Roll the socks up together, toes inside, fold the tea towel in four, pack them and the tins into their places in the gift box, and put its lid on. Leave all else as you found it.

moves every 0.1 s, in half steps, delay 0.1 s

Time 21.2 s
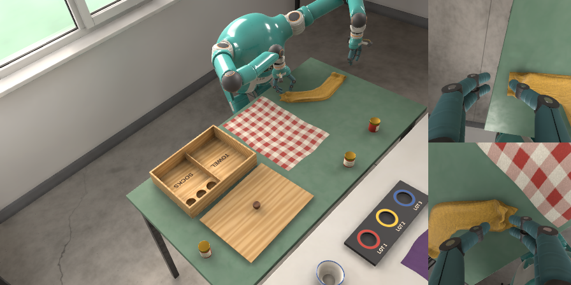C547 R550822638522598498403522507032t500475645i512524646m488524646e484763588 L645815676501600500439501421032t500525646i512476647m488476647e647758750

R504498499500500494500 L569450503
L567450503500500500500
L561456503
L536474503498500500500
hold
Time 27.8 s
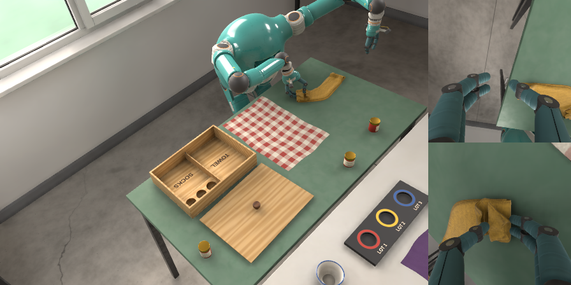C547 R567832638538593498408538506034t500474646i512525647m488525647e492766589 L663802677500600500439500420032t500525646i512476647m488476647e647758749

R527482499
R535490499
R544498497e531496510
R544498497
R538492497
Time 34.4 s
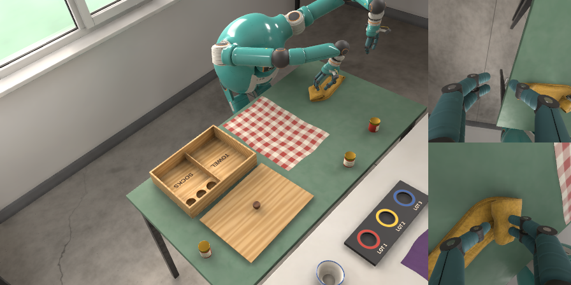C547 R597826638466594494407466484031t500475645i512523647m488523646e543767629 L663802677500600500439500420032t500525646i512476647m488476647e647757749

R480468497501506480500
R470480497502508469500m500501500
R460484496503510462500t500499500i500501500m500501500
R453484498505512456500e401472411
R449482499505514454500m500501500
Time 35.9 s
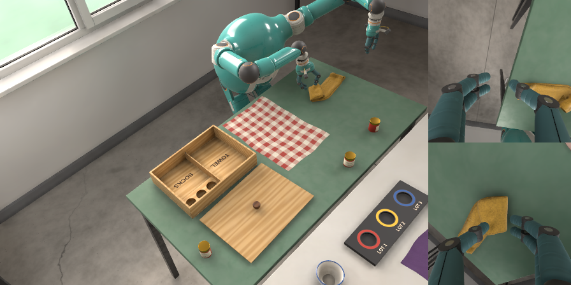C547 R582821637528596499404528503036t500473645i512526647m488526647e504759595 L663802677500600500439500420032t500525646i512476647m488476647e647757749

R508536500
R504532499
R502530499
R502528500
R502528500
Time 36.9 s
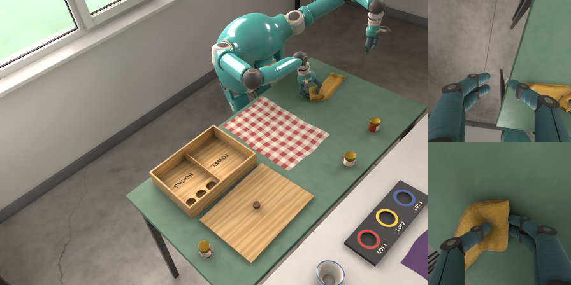C547 R584834637529596498404529505029t500476645i512522646m488522646e507767594 L663802677500600500439500420032t500525646i512476647m488476647e647757749

R508496500502500517500t500525489i500481493m500481493
R508496500500500516500t500526488i500480492m500479492
R508496500500500516500t500519491i500484494m500484494
R508496500500500515500i500485495m500486495
R509498498500500515500
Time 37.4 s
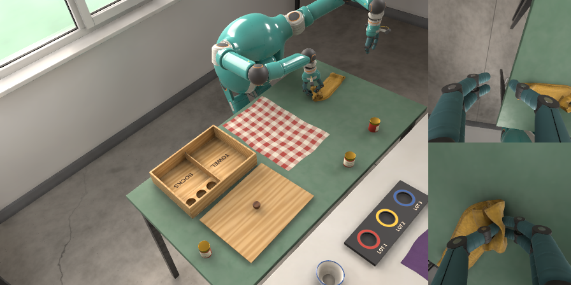C547 R586833637515599499401515505003t500491640i512511643m488511643e514765598 L663802677500600500439500420032t500525646i512476647m488476647e647757749

R508498500502500515500t500516492i500485494m500485494
R508498500502500517500t500517492i500484493m500485494
R508498500500500515500
R506500500500500508500m500484493
Rt500518491i500483493m500483493
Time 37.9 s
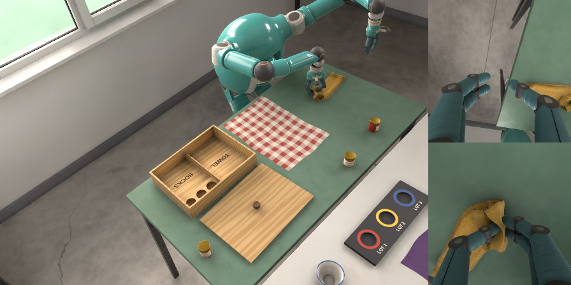C547 R588832637500600500400500505002t500492641i512511645m488511644e521765603 L663802677500600500439500420032t500525646i512476647m488476647e647757749

hold
hold
R507484504499490504500t500519490i500482492m500482492
R516466510500480508500
R523464514499472512500
R525470517498464516500t500519489i500481491
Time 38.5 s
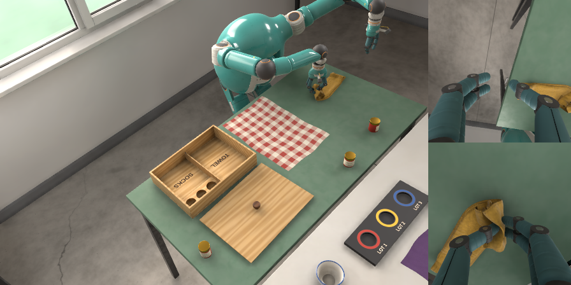C547 R589830637498600500400498500002t500492642i512511645m488511645e524764606 L663802677500600500439500420032t500525646i512476647m488476647e647757749

R530478520496456517500m500481491
R533486523493450519500t500519489
R535494523493446519500
R537500524491444518500
R537506526490444514500
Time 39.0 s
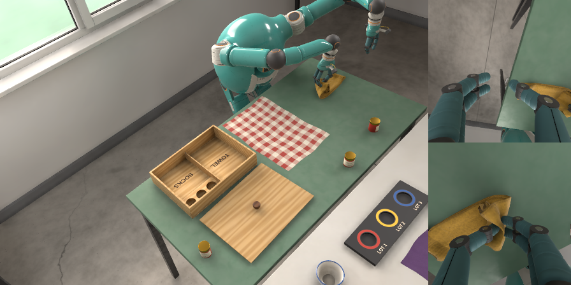C547 R598823643482598491412480458001t500492642i512510645m488510645e538763622 L663802677500600500439500420032t500525646i512476647m488476647e647757749

R537510526491448510500
R533514523494458507500
R528516519498470501500t500517491i500483493m500484493
R517512513500484500500t500514493i500486494m500486494
R510504509t500513494i500487495m500487495
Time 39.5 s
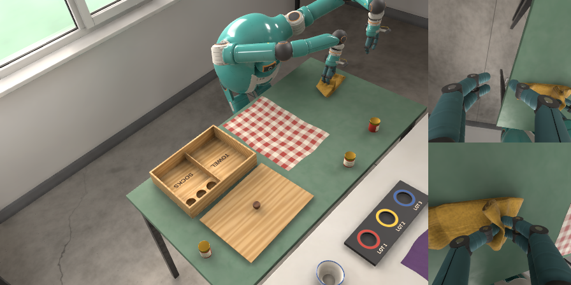C547 R607826649480595476439469427000t500493642i512510645m488510645e548766640 L663802677500600500439500420032t500525646i512476647m488476647e647757749

R507500506t500508496i500491496m500492496
R506500508t500498501i500500499m500501500
R504500507t500488503i500509501m500509501
R504500507t500490503i500507501m500507501
R507500506t500483502i500514501m500514501
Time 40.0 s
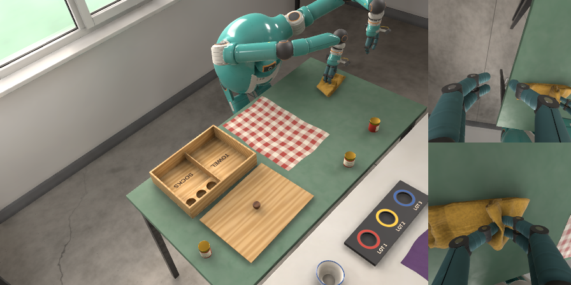C547 R609827651480595476441469426007t500489644i512512646m488512646e549767644 L663802677500600500439500420032t500525646i512476647m488476647e647757749

R507500506t500490501i500509501m500509501
R503500505t500494500i500506500m500506500
hold
hold
hold
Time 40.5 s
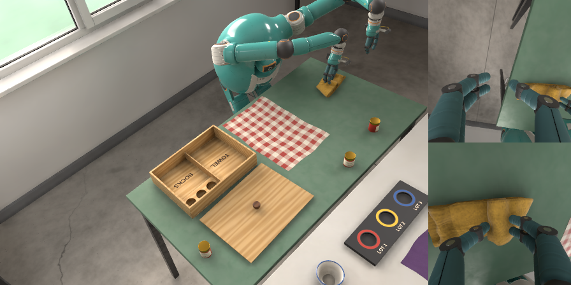C547 R610827653480595476441469426032t500475645i512524647m488524647e550767646 L663802677500600500439500420032t500525646i512476647m488476647e647757749

R502478500i500501500
R500458500t500499500m500501500
R485458494500506498500
R465466483501516496500 L493500496502502500500t500501500i500499500m500499500
R440476468502526492500 L459504475505508497500
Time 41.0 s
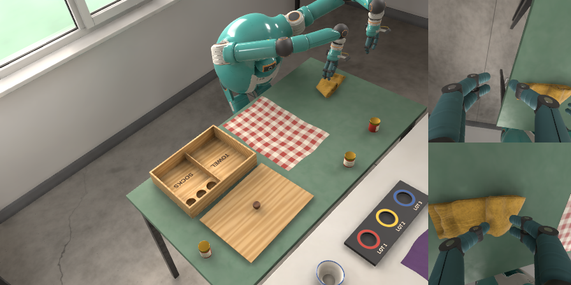C547 R608819652481595477438470428034t500474645i512525647m488525647e549763644 L663802677500600500439500420032t500525646i512476647m488476647e647757749

R418486457502532490500 L421508453506514493500t500502500i500498500m500498500e511500455
R407490452504536491500 L403508445506516491500e513500439
R407490452504538493500 L401508444507516489500t500502500i500498500m500498500e512500427
R409490452504538493500e415482413 L402510446508516492500
R408492454504536491500e407480421 L402510446508516492500t500502500i500498500m500498500
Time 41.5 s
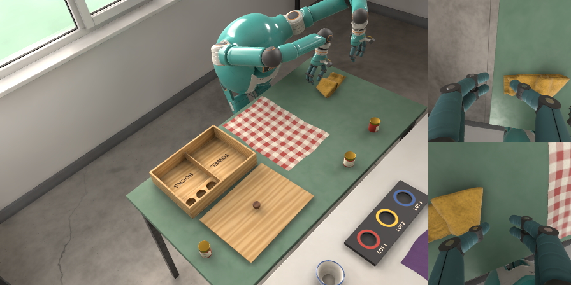C547 R585816640483597485416478451034t500474645i512525647m488525647e531756616 L641804664508600505430509430036t500527646i512474647m488474647e650758736

R409490452504536491500e404484430 L400510446508516492500
R409492452504538493500 L402512446508516492500t500502500i500498500m500498500
R410488455504538493500 L402508446506516493500
R408492454504536493500 L402512446508516494500t500502500i500498500m500498500e462480387
R411490453502536490500 L406512449508516492500e450460397
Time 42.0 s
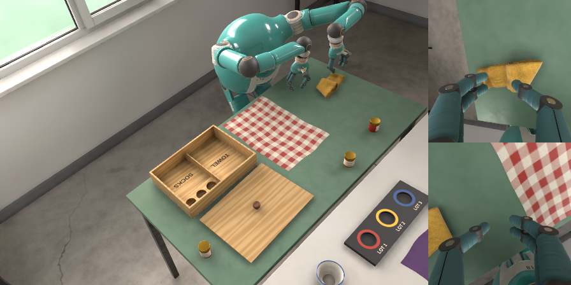C547 R560813627489599493402488483034t500474645i512525647m488525647e504753597 L615807649517598511421520442041t500530646i512472647m488472647e649758706

R410490455502536490500 L415514454506514491500e449470409
R408490454504536493500 L445530472503508497500e468498440
R408490454504536493500 L477542486
R412490455502536490500 L497530497
R418490459502534492500
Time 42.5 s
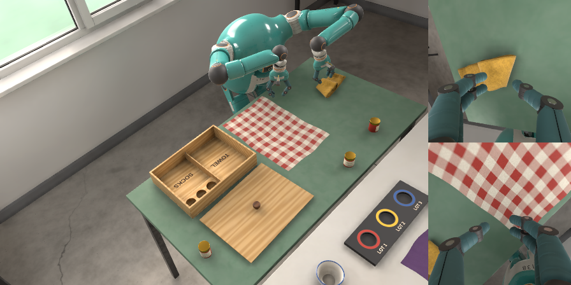C547 R538810615496600499401496514034t500474645i512525647m488525647e470752590 L600813641522596514418526450043t500531646i512470647m488471647e639754686

R447494474501520496500
L500500500
hold
hold
R500500498500500500500
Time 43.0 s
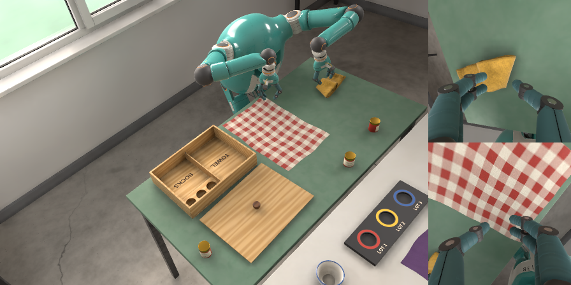C547 R527809609500600500404500529034t500474645i512525647m488525647e454753592 L600815641522597513417526450043t500531646i512470647m488471647e639755686

hold
R500500500 L500510498500506498500t500501500m500499500
L503532497500514498500
L503544497502518499500
L502544499502516499500
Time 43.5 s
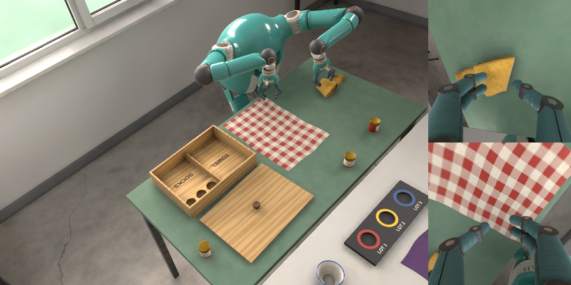C547 R527809609500600500404500529034t500474645i512525647m488525647e454753592 L600819640524596512414527456044t500531646i512470647m488470647e639757685

L502540499500510498500
L502534500
L502530500
L502530500
L502532500
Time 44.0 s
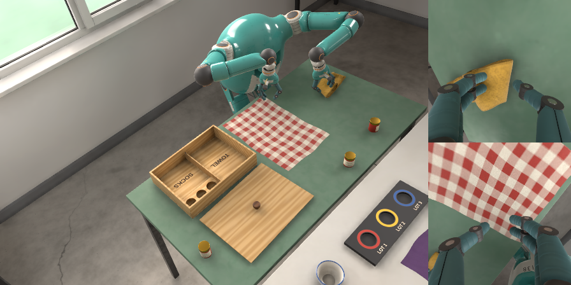C547 R527809609500600500404500529034t500474645i512525647m488525647e454753592 L601829640525596511412528461044t500531646i512470647m488470647e640762683

L502532500
L502522500t500497499i500503499m500502499
L504508501t500493499i500506499m500506499
L507502504500500502500t500499500i500502500m500502500
L507498504497502505500t500491498i500508498m500508498
